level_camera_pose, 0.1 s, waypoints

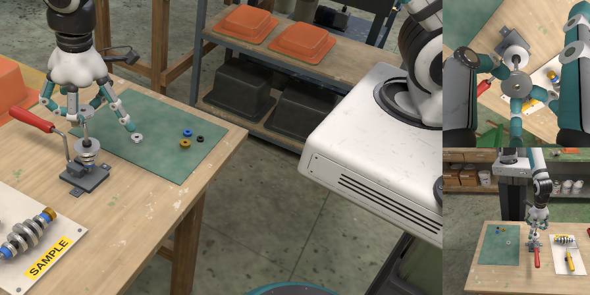R -209 528 677, 0 100 0, -57 0 -82, 37, tips 0 -26 133, 96 -32 143, 15 22 132, -16 21 132, -90 -29 145. Base. Camera 709, 8 65 76, 99 -12 0
R448632419500600500443500418037t500500500i500500500m500500500r500500500l500500500 B500500500

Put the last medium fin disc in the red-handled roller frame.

R448632420500600500442500418022t500505498i503499498m497496498r503496498 B499500500
